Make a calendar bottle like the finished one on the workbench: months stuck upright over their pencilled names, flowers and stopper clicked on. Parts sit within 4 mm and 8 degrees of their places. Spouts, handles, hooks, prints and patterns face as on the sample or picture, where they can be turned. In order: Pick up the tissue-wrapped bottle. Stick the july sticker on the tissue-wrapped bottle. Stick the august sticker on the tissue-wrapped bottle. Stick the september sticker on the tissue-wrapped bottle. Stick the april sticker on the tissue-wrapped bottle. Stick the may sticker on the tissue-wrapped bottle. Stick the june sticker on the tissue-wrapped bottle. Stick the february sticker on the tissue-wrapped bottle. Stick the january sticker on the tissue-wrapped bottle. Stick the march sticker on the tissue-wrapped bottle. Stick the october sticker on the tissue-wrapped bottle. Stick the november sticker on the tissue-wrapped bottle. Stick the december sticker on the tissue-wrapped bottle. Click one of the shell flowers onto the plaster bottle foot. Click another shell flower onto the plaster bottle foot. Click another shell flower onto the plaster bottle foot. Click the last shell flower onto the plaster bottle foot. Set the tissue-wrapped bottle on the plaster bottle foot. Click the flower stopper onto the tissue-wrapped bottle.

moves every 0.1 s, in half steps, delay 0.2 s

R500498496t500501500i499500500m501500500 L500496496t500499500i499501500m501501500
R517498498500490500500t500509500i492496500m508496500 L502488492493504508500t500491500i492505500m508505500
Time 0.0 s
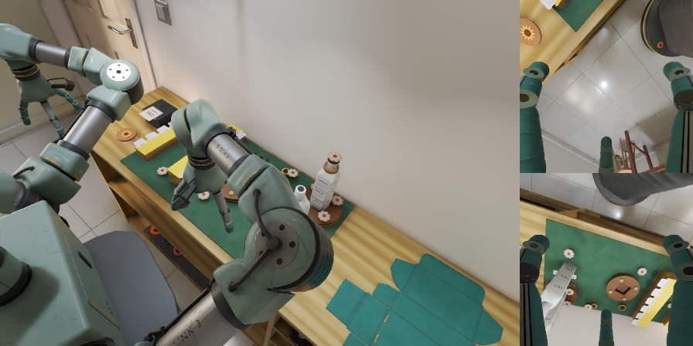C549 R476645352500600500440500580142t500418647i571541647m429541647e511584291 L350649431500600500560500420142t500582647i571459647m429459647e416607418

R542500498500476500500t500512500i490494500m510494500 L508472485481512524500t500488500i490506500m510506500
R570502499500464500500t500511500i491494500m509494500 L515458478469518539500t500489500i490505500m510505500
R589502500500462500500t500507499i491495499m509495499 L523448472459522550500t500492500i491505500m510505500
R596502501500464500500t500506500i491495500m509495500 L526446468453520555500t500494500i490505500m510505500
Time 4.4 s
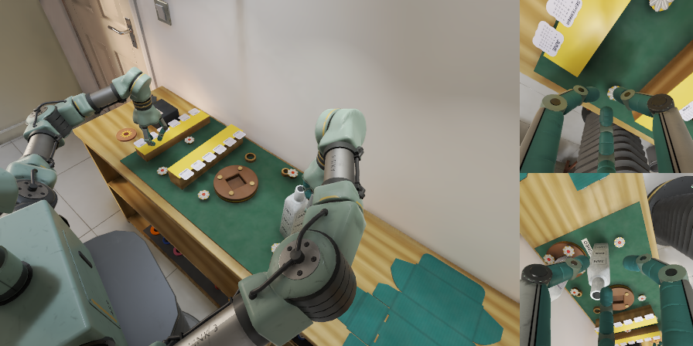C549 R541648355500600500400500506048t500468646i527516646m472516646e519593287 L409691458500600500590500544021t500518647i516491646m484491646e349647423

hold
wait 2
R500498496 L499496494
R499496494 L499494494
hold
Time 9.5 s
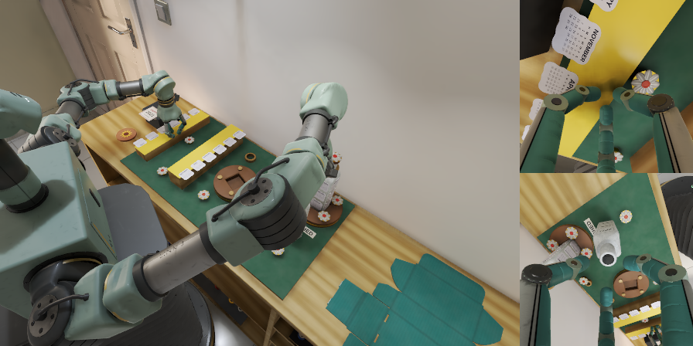C549 R536647376500600500402500519048t500468646i527516646m472516646e506593312 L418710488500600502595499532018t500518646i516493646m486492646e351653466

hold
hold
R498498497500520500500 L497488492i501497501m494497502
R498498497500540500500 L495466496t500506501i505495501m490495502
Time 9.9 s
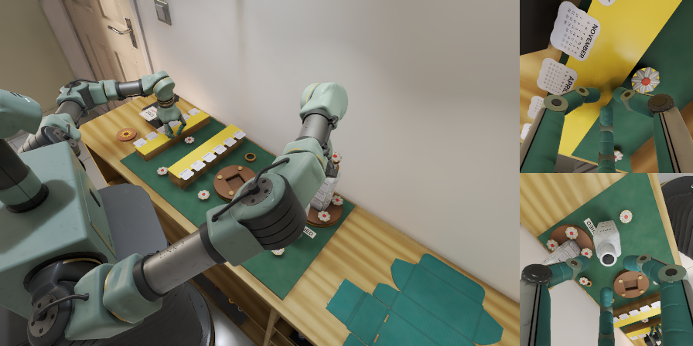C549 R536647376500600500402500519048t500468646i527516646m472516646e506593312 L418710488500600501595499532019t500518646i515491646m485492646e350653466

R498496497500562500500 L488434511t500507501i506495501m490495502
R496496495500572500500 L480414524t500503500i504499500m498499500
R496496495500580500500 L477416529t500500499i502501499m503501499
R496496495500582500500 L478432528i500502499
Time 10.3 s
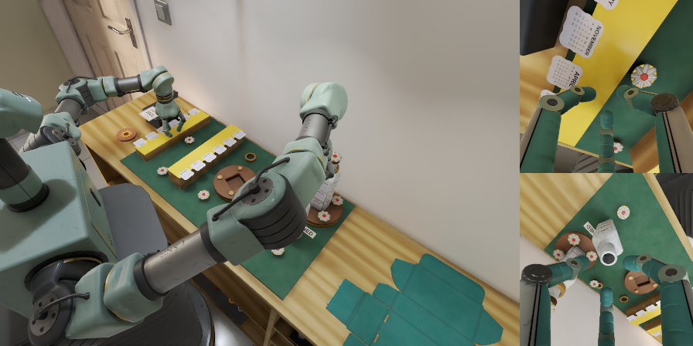C549 R536647376500600500413500549048t500468646i527516646m472516646e506593311 L417701489500600500595500532034t500524648i520486647m476487648e350649467

R498496497500582500500 L486458518
R496498498500582500500 Lt500499500
R496498498500582500500
R496498495500580500500 L499496498
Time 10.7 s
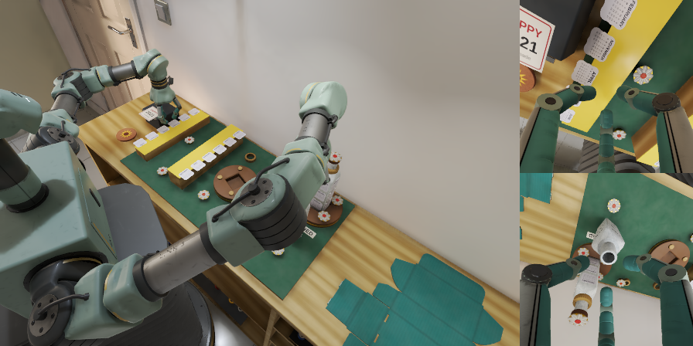C549 R536647376500600500447500585048t500468646i527516646m472516646e506593311 L414692494500600500595500532030t500523647i520488646m480488647e349645467

R496496495500570500500
R496498495500556500500
R498498497500534500500 L498498497
hold
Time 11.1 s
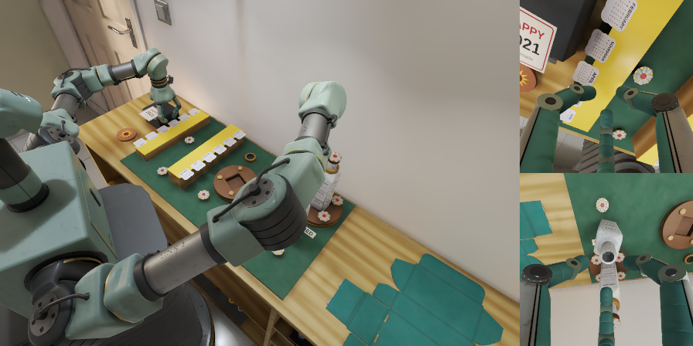C549 R536647376500600500488500599048t500468646i527516646m472516646e506593311 L414692494500600500595500532030t500522647i520488646m480488647e349645467

hold
hold
R498522497
R497548500
R497572500
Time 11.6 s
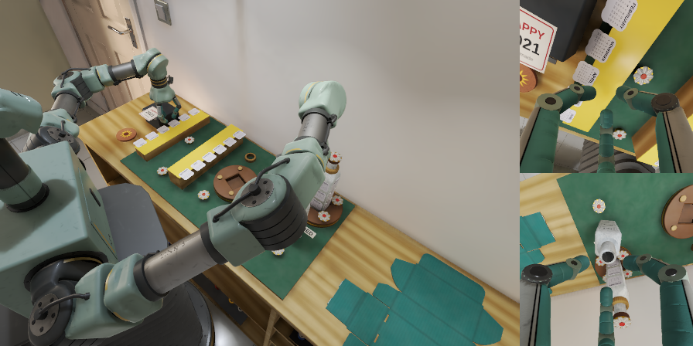C549 R536647376500600500495500600048t500468646i527516646m472516646e507594311 L414692494500600500595500532030t500522647i520488646m480488647e349645467

R498576501
R499566498
R498550497
R498528497
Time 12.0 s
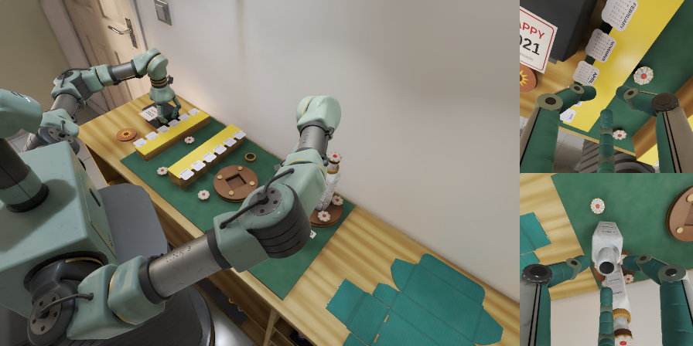C549 R536659377500600500495500600048t500468646i527516646m472516646e510601310 L414692494500600500595500532030t500522647i520488646m480488647e349645467

hold
R498500497
hold
Rt500504500i497498500m504498500
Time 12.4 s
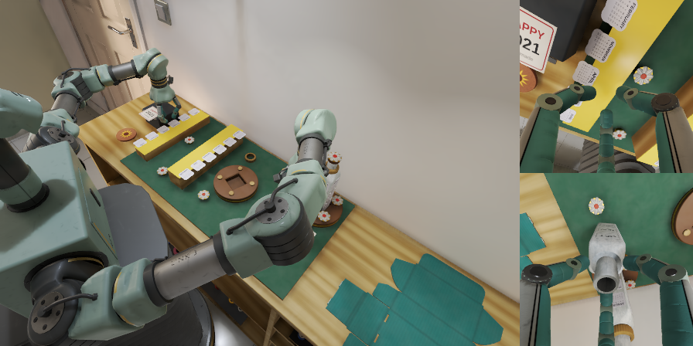C549 R535665377500600500495500600048t500468646i527516646m472516646e511603310 L414692494500600500595500532030t500522647i520488646m480488647e349644467

hold
Rt500504500i497498500m504498500
Rt500504500i497498500m504498500
Rt500504500i497498500m504498500
Rt500504500i497498500m504498500
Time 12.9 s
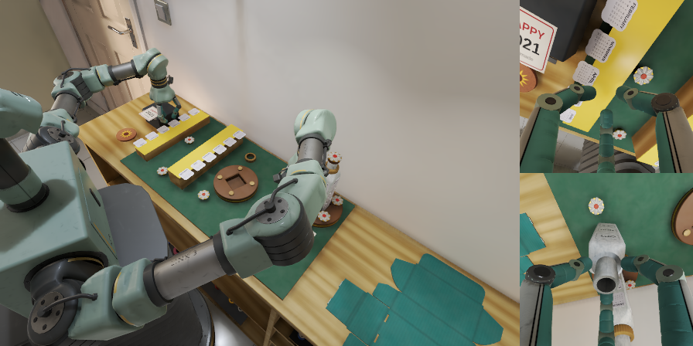C549 R535665377500600500495500600040t500472646i525514646m476514646e511603310 L414692494500600500595500532030t500522647i520488646m480488647e349645467

Rt500504500i497498500m504497500
Rt500504500i497498500m504497500
Rt500504500i497498500m504497500
Rt500499500i497498500m500500501
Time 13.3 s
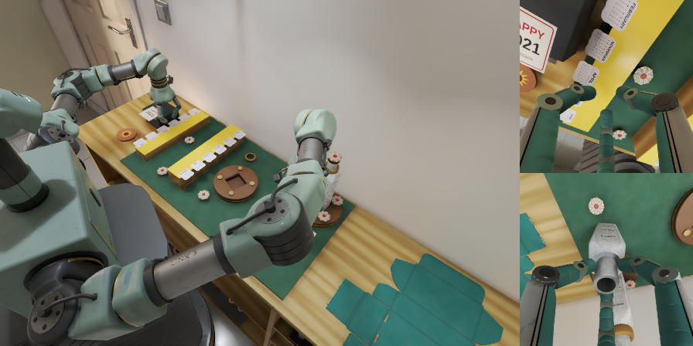C549 R535665377500600500495500600030t500477646i521512646m481511646e511603310 L414692494500600500595500532030t500522647i520488646m480488647e349645467

Ri497498501m499500500
R498498497501502502500t500505498i496498498m506496497
Rt500514495i487493493m516491492
Rt500517493i483490490m521488489
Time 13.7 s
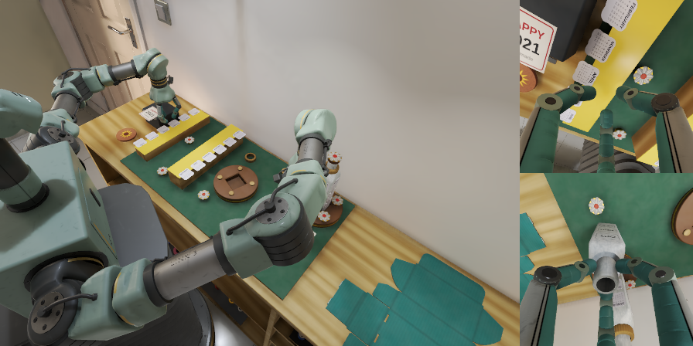C549 R535664377500600500495500600028t500477647i518510647m481511647e511603310 L414692494500600500595500532030t500522647i520488646m480488647e349645467

hold
hold
hold
hold
R498496497
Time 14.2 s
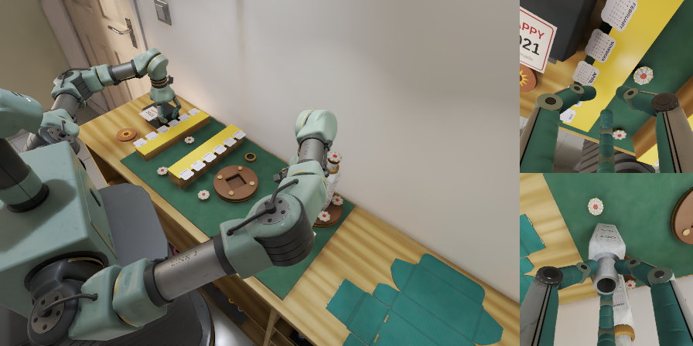C549 R535665377499600500496500600024t500480646i517510646m483510646e511603310 L414692494500600500595500532030t500522647i520488646m480488647e349644467

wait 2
R494472499502496499500 L496496501498480497500
R485452503502490499500 L494496505494456492500e495512496
R455444516502480499500t500516492i482490489m520488488 L487496512489432488500
R424452528500472500500t500518491i479489488m523487486 L481498519486418488500
R402470539500468500500t500520490i477487486m525486484 L476498525483410487500
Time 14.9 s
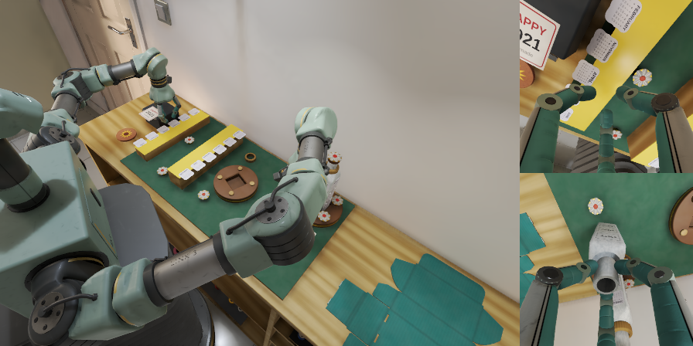C549 R534660377500600501492499600024t500480646i517510646m483510646e510599310 L414692495503600498589499547030t500522647i520488646m480488647e348645467

R396484544500468500500t500520490i476486485m526485483 L476498528482406489500
R396494544500468500500 L474498532479406491500
R399498541500468500500 L474496532474408492500e495516496
R409500534500468500500 L472496533473410493500
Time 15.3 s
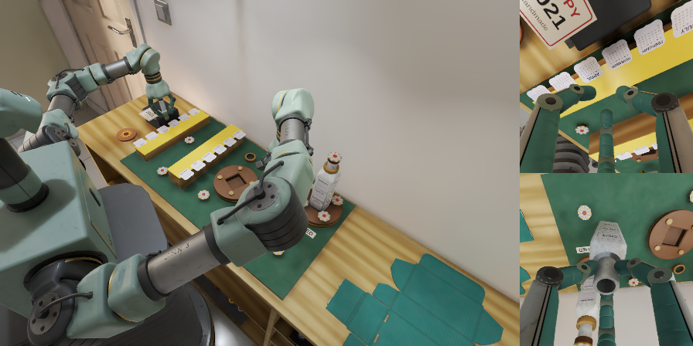C549 R517656385500600500473500596023t500481646i517510646m483510646e506596315 L410692499513599492551501586030t500522647i520488646m480488647e344645466

R424500528501470502500 L471498531469410495500
R452498515501480502500 L471498531469410498500
L472498530466410500500
L474496529464412501500
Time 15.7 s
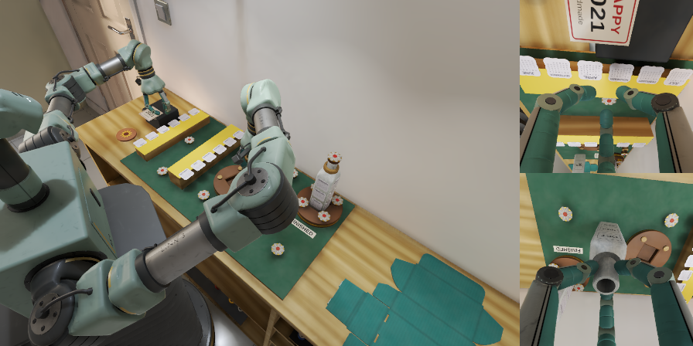C549 R502656391500600500456500590023t500481646i517510646m483510646e504595320 L406692506524596484498517599030t500522647i520488646m480488647e343647465

L474496529461414501500
R500496497500500500500 L474498526458414503500e526516506
L476498522456418505500e532518506
L482498516460426507500
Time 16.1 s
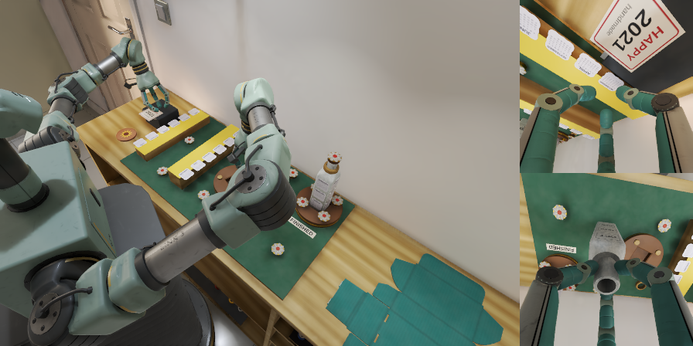C549 R501657392499600501454499589023t500481646i517510646m483510646e504595320 L402692512534592478448538577030t500522647i520488646m480488647e345650465

L487498509465438506500
L494498502478460504500
hold
L498496494498496501500
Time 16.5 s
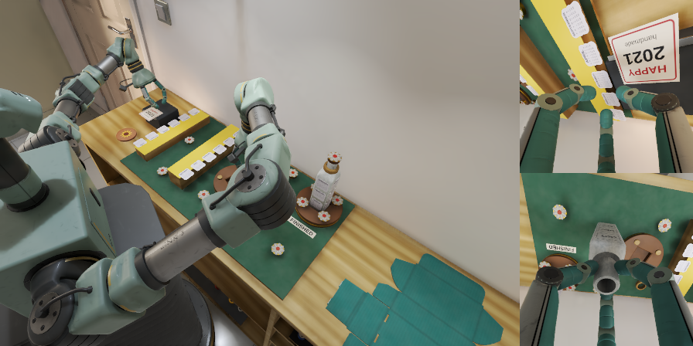C549 R501657392500600500454500589023t500481646i517510646m483510646e504595321 L399692515542587473421549536030t500522647i520488646m480488647e349651466

hold
R498494497
B500501499
B496507491
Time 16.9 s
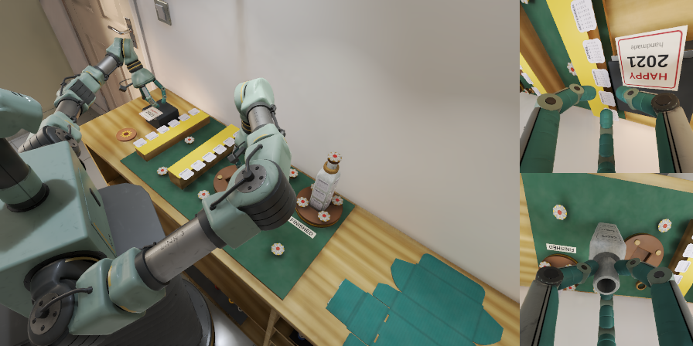C549 R501657392499600500454499589023t500481646i517510646m483510646e504595321 L399692516542586472419550532030t500522647i520488646m480488647e349651466

B489518477
B482531461
B478542448
B474550439
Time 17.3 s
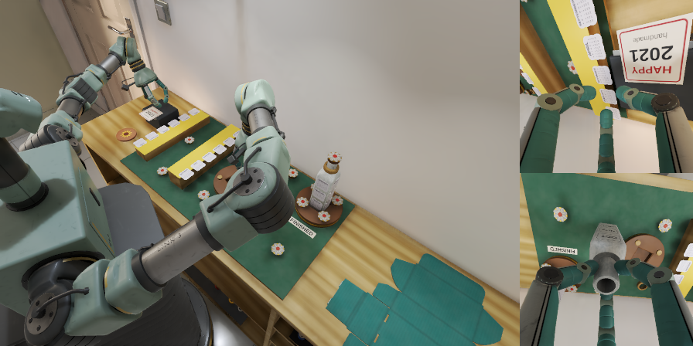C549 R500657389499600501458499591023t500481646i517510646m483510646e496595318 L404692517541587471421549535030t500522647i520488646m480488647e351651473

B472553435
B473552436
B476547442
B480538452
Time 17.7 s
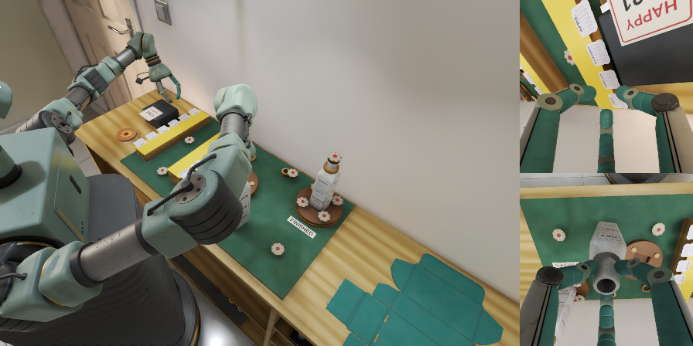C549 R488656384500600500474500597023t500481646i517510646m483510646e472595314 L416692527535586464428550549030t500522647i520488646m480488647e359651492

Rt500520489i477487485m527485482 B486526466
B493513483
hold
hold
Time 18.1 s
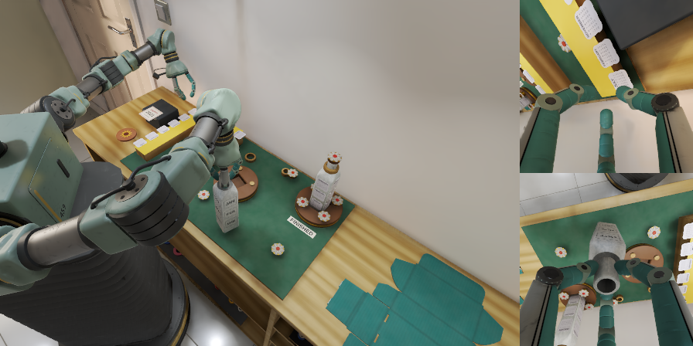C549 R481657381500600500487500599023t500481646i517510646m483510646e459595312 L428692532530586459435550558030t500522647i520488646m480488647e365651503

hold
hold
L492500502
hold
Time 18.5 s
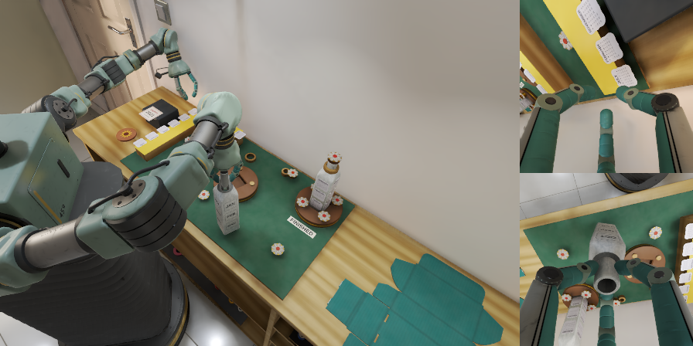C549 R482657379499600501487499599023t500481646i517510646m483511646e459595312 L429692531530587460435549558030t500522647i520488646m480488647e365651502

hold
hold
R479496513501496498500 L490514508
R458496534501494498500 L484534520
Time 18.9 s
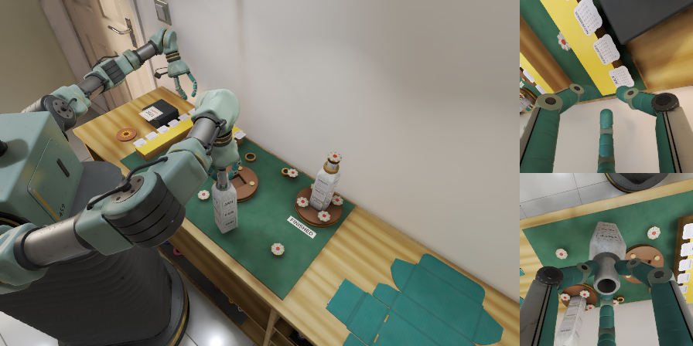C549 R481657381500600500487500599023t500481646i517510646m483511646e459595312 L428692532530586459435550558030t500522647i520488646m480488647e365651502

R439504555501490498500 L483552522
R437514559501490498500 L489552512
R453528541 L493536503
R473534518
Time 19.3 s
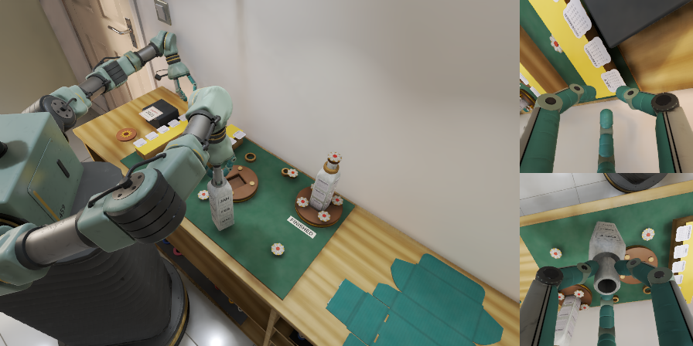C549 R474657387501600501483499599023t500481645i517510646m483511646e459595318 L427699535530586459435550558030t500522647i520488646m480488647e367653502

R490526501
hold
L497496493
hold
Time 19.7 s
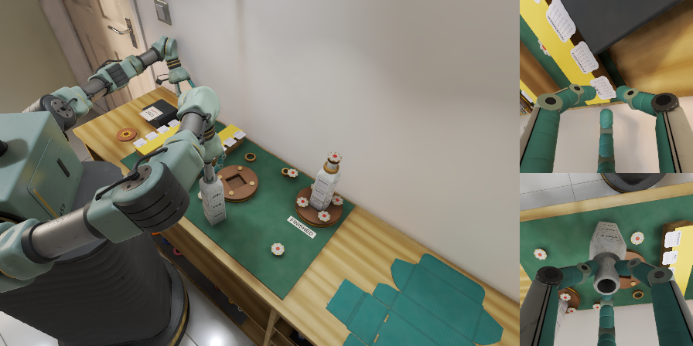C549 R470663391501600501481499598023t500481645i517510646m483511646e460598320 L427702536530586459435550558030t500522647i520488646m480488647e368654502

hold
hold
hold
L496494492
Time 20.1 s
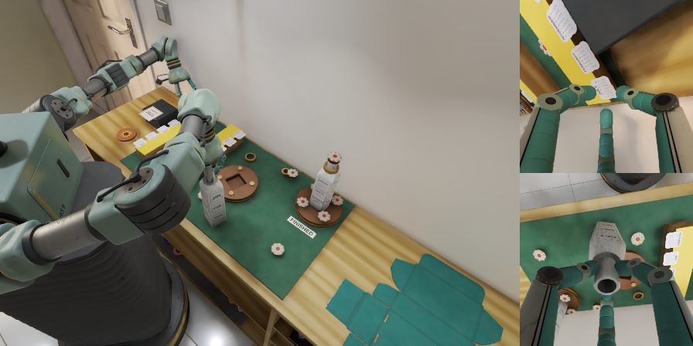C549 R470664391501600501481499598023t500481645i517510646m483511646e460598320 L427702536530586459435550558030t500522647i520488646m480488647e368654502

hold
hold
hold
hold
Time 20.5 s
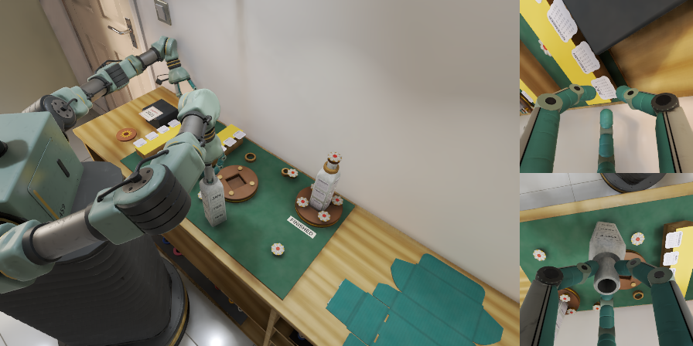C549 R470664391501600501481499598023t500481645i517510646m483511646e460598320 L427702535530586460435550558030t500522647i520488646m480488647e367654502

R512494475512500508500 L501506491500498500500
R529494450522500514500 L505516489
R546500425533500519500 L507522486
R551506416538500523500 L508518484
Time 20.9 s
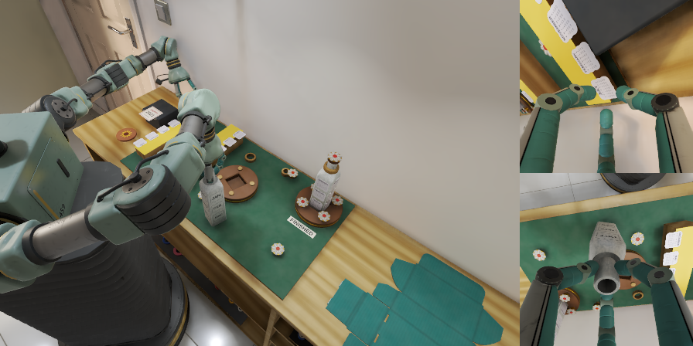C549 R471663390498600504481495598023t500481645i517510646m483511646e461601314 L427703535530586460435550557030t500522647i520488646m480488647e367655501

R552512415539500524500 L506518487
R550518418540500527500 L505518489500498500500
R549524420538500526500 L503516492
R548532421538500526500 L501512491
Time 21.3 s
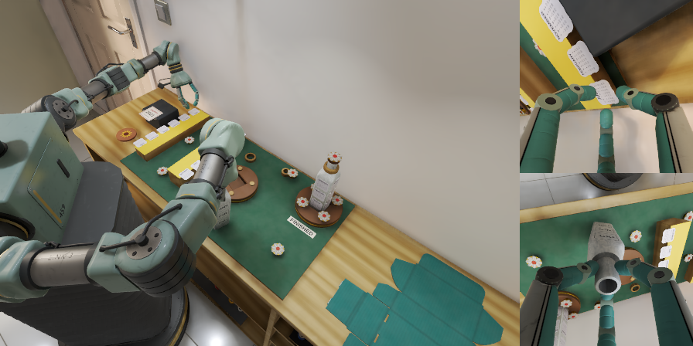C549 R480665376485595526483471594023t500481645i517510646m483511646e464612292 L429707533530586460435550557030t500522647i520488646m480488647e368658501

R548540421538500526500 L500506493
R546546425538500526500 L500502493
R537546434535500523500
R529542450530500520500
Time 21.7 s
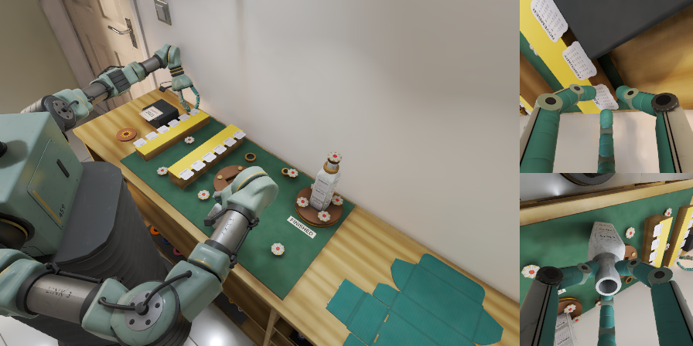C549 R489670363471583548490448585023t500481645i517511646m483511646e463627277 L430710533531586460434550557030t500522647i520488646m480488647e368659500

R516528470 L497498498
R503512488508498506500t501519491i477487486m528485482
hold
Lt500496500i497502500m505503500
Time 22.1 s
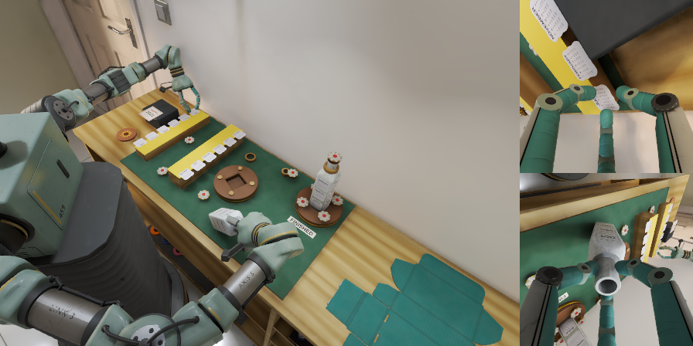C549 R494676355463570561496434575023t500481645i517511646m483511646e462635273 L430710532530586460434550557030t500522647i520488646m480488647e368659500

R496500499500500500500 Lt500495500i496503500
Lt500495500m505503499
Lt500495500i496503500m506504499
Lt500495500i496502500
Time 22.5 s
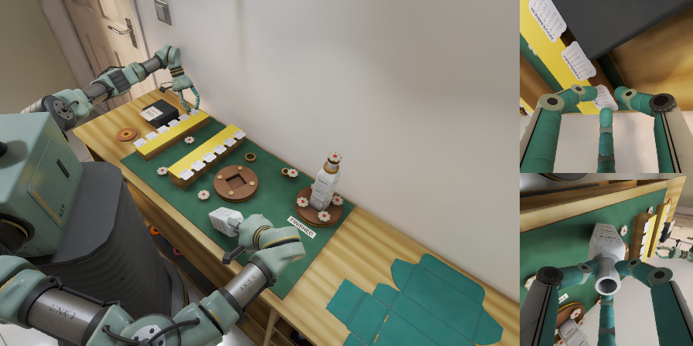C549 R494677355462570561496434575023t500481646i517511646m483511646e462635273 L430710533531586460434550557022t500518647i517490647m483490647e368659500

Lt500495500i496502500m504503500
Lt500500499i496502500m504503500
Lt500501500i496503500m505504500
Lt500502500i496503500m505504499
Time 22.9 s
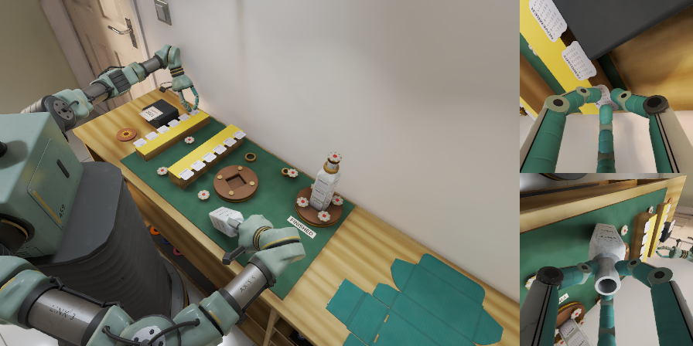C549 R494677355462570561496434575023t500481646i517511646m483511646e462635273 L430710533531586460434550557013t500513647i513493647m487492647e368659500

Li495503500m506504499
Li495502500m506505499
Li495502500m506505499
Lt500496499i497502498m505505497
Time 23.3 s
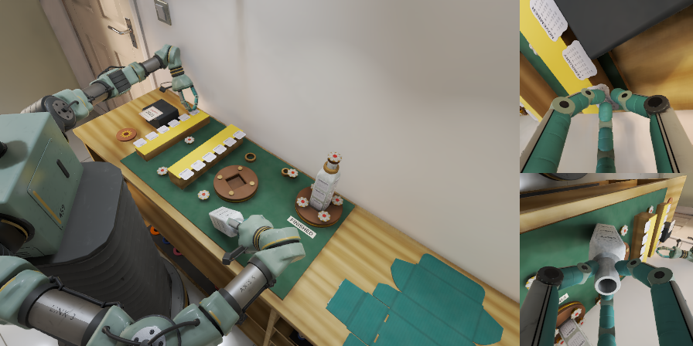C549 R494677355462570561496434575023t500481646i517511646m483511646e462635273 L430710533531586460434550557007t500515647i508496647m491493648e368659500

Lt500495499i496502497m506505496
Li496502497
L496492495
L498484496t500497499
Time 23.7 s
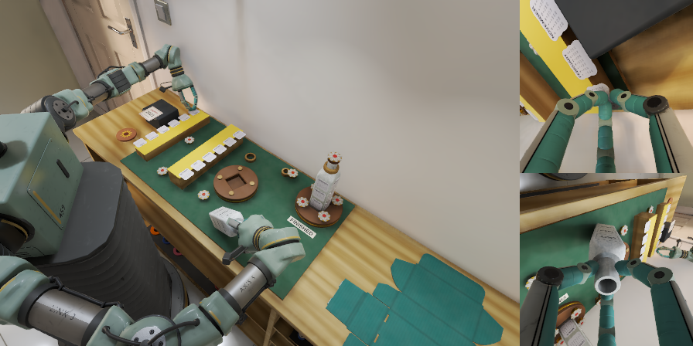C549 R494677355462570561496434575023t500481646i517511646m483511646e462635273 L430709533531586460434550557004t500513646i506497646m492493648e368659500

L498468496
L498454492498500499500m506504497
L506448466493504496500
L517452435488506492500e479514496
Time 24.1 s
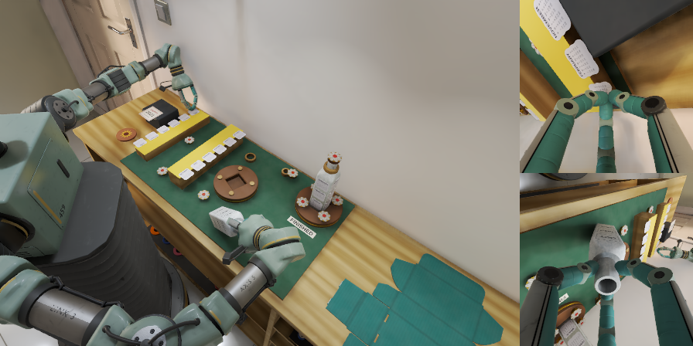C549 R494677355462570561496434575023t500481646i517511646m483511646e462635273 L430707533530586460434550557001t500511646i506498646m493496647e368657501

L528458404488508489500e474534492
L531464389488508489500e476548486
L532470380488508489500e485554483
L534472378487508491500e497556479
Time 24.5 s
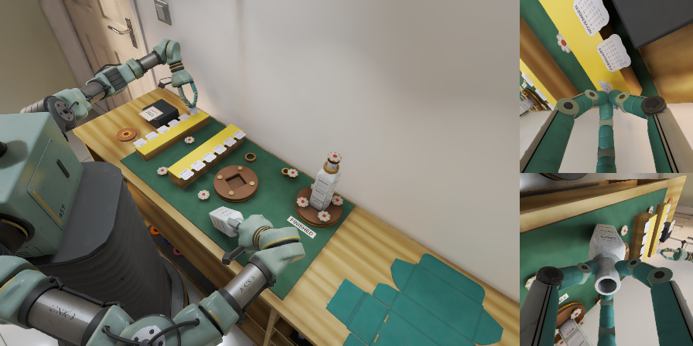C549 R494677355462570561496434575023t500481646i517511646m483511646e462635273 L434699521533582454438556556001t500511646i506498646m493496647e363661500

Rt501519490i477486486m528486481 L535474376488506492500e508558477
L536472377488506492500e518558473
L536472377489506491500
L536472377489506491500
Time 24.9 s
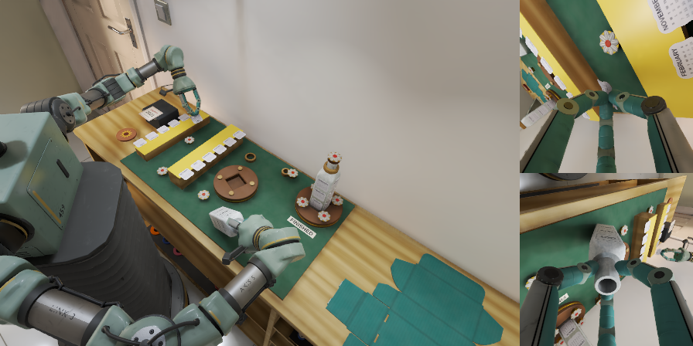C549 R494677355462570561496434575023t500481646i517510646m484511646e462635273 L440694500535577447444562554001t500511646i506498646m493496647e362671496

L536474377491506492500
L536476377490506493500
L536476377490506493500e557554459
L535476379489506491500
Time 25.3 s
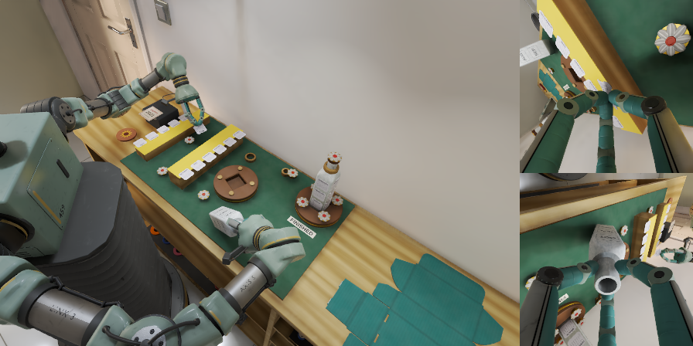C549 R494677355462570561496434575023t500481646i517510646m484511646e462635273 L447690478536573442449568553001t500511646i506498646m493496647e368681490

L535474379489506491500
Rt501519490i475487485m527485482 L536474377491504492500
Rt501519490 L538474379491504492500
Rt501519490m526485482 L536476377491504492500e573538438
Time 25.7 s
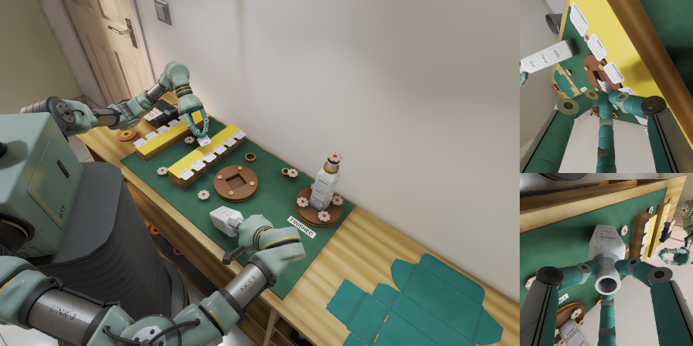C549 R494677355462570561496434575023t500481646i517510646m484511646e462635273 L454686456538567436454573550001t500511646i506498646m493496647e378690482

Rt501519490 L535476379491506492500e575536435
Rt501519490 L535476379491506492500e576532430
Rt501519490 L537476380491506492500
Rt501519490 L538476379489504491500
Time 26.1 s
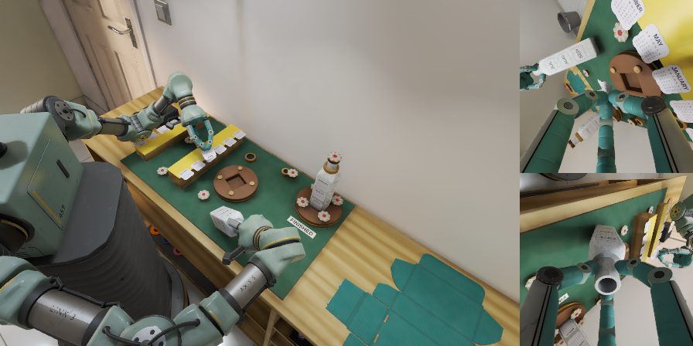C549 R494677355462570561496434575023t500481646i517510646m484511646e462635273 L461682434539562432459578548001t500511646i506498646m493496647e391696471

Rt501519490 L537478376489504491500
Rt501519490m526486483 L539486377488506492500
Rt501519490 L538476381489506491500e556510427
Rt501519490 L535478379488506489500e550510425
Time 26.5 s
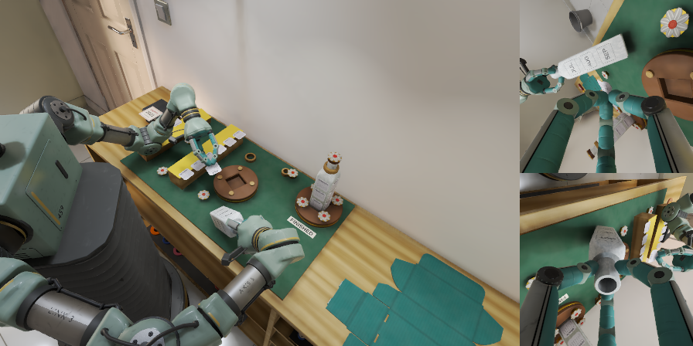C549 R494677354462570561496433575023t500481646i517510646m484511646e462635273 L468678413540556427464582544001t500511646i506498646m493496647e403700458

Rt501519490 L532478380489504488500e543508428
Rt501519490 L533482382489504488500e538508429
Rt501519490i475487484 L532488399488504489500e528508432
Rt501519490 L527496420489504491500
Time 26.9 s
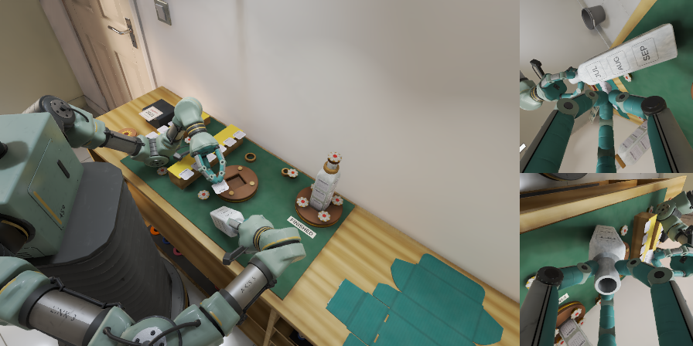C549 R494677354462570561496433575023t500481646i517510646m484511646e462635273 L475674391540549423471587540001t500511646i506498646m493496647e411702445

Rt501519490 L517500449
Rt502519490
Rt502519490 L502500494498500499500
Rt502519490
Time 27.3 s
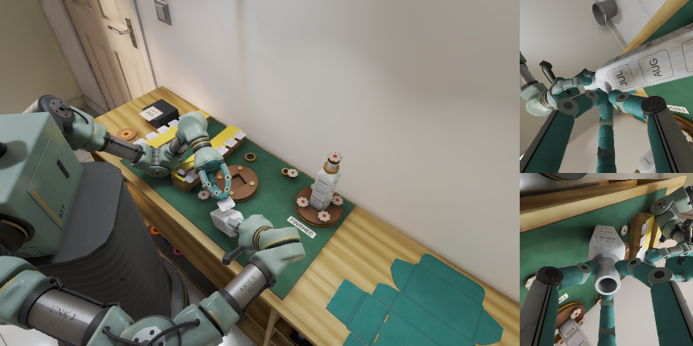C549 R494677355462570561496433575023t500481646i517511646m484511646e462635273 L480674378541543419476590536001t500511646i506498646m493496647e413703437

Rt502519490
Rt502519490
Rt502519490
Rt502519490 L497496505
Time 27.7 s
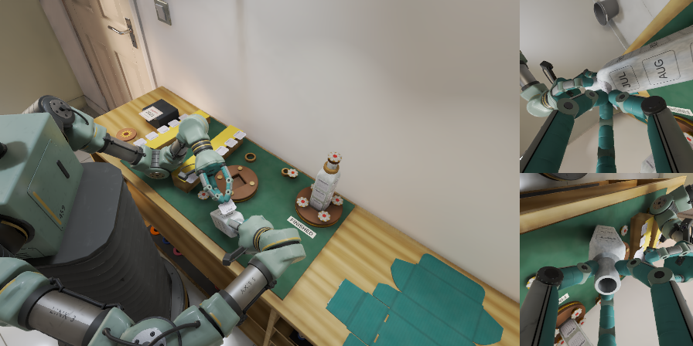C549 R494677354462570561496433575023t500481646i517511646m484511646e462635273 L480674377541542419476591535001t500511646i506498646m493496647e413703437

R496498502t502519490 L497498508
Rt502519490 L497498508
Rt502519490
Rt502519490 L498498503
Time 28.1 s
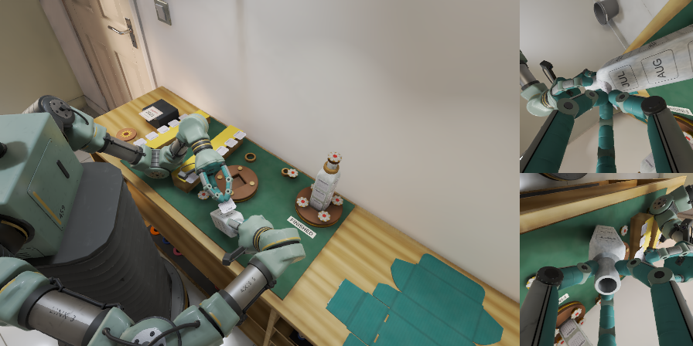C549 R494677354462570561496433575023t500481646i517511646m484511646e462635273 L480674378541542419476591535001t500511646i506498646m493496647e413703437

Rt502519490i474487484
Rt502519490
Rt502519490
Rt502519490 L499502497501502498500
Rt502519490 L502512489503506495500
Rt502519490m526486484 L504520486508508496500
